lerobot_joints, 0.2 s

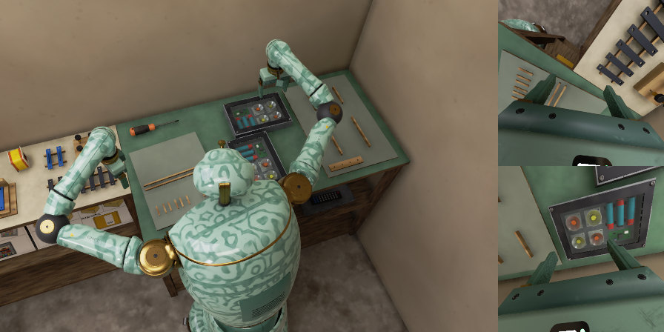R joints 133 60 -90 79 152 -142 85, 582 -437 951, 0 -1 -100, 18 98 -1, 93. L joints 122 51 -79 109 153 -134 32, 525 241 915, 0 0 -100, 98 21 0, 90. Torso joints 118. Base. Camera -296 251 2138, 44 -30 -85, -50 -86 5
{"right_j1.pos": 132.7, "right_j2.pos": 60.1, "right_j3.pos": -90.4, "right_j4.pos": 78.5, "right_j5.pos": 152.0, "right_j6.pos": -142.2, "right_j7.pos": 85.2, "right_grip.pos": 85, "left_j1.pos": 122.3, "left_j2.pos": 50.8, "left_j3.pos": -79.4, "left_j4.pos": 108.6, "left_j5.pos": 153.3, "left_j6.pos": -134.5, "left_j7.pos": 32.3, "left_grip.pos": 82, "t1.pos": 117.8, "forward.pos": 0.0, "left.pos": 0.0, "turn_left.pos": 0.0}

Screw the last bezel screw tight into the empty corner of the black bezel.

{"right_j1.pos": 133.3, "right_j2.pos": 61.2, "right_j3.pos": -91.1, "right_j4.pos": 81.6, "right_j5.pos": 153.4, "right_j6.pos": -141.2, "right_j7.pos": 87.3, "right_grip.pos": 85, "left_j1.pos": 122.2, "left_j2.pos": 50.8, "left_j3.pos": -79.4, "left_j4.pos": 108.5, "left_j5.pos": 153.2, "left_j6.pos": -134.5, "left_j7.pos": 32.3, "left_grip.pos": 82, "t1.pos": 118.1, "forward.pos": 0.0, "left.pos": -0.1, "turn_left.pos": 0.0}
